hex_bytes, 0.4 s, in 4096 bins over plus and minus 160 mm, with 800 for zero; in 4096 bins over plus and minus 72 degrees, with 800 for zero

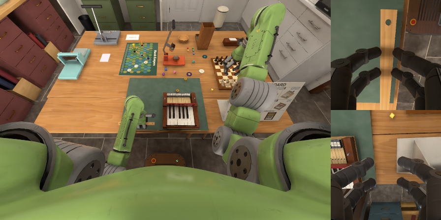R 375 464 484, 0 100 0, 100 0 0, 34, tips 18 -25 147, 18 25 147, -18 25 147, -18 -25 147. L -148 705 257, 0 100 1, 0 1 -100, 16, tips 18 17 147, 18 -15 146, -18 -15 147, -18 17 147. Base. Head 0 63. Camera 1567, 0 89 45, 100 0 0

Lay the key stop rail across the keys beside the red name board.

7F98007FC800800800BAF800800800800800800800800800800800800A38698583800800800FE3800800800800800800800800800800800800800800800800800
